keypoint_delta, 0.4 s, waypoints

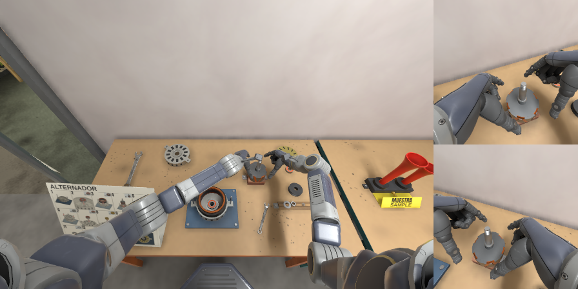R 243 695 450, -48 87 0, 1 0 100, 72, tips 15 -12 123, 16 106 123, 6 43 75, -10 40 66, -21 39 60. L 156 695 450, 48 88 0, 0 0 -100, 72, tips 15 12 123, 15 -105 124, 6 -44 75, -10 -40 66, -21 -39 60. Base. Head 0 50. Camera 812, 0 77 64, 100 0 0

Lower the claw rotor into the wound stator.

R479521501500499494498499503t500500500i500500500m500500500r500500500l500500500 L519521503500500502501500493t500500500i500500500m500501501r499501500l500500500 B500500500
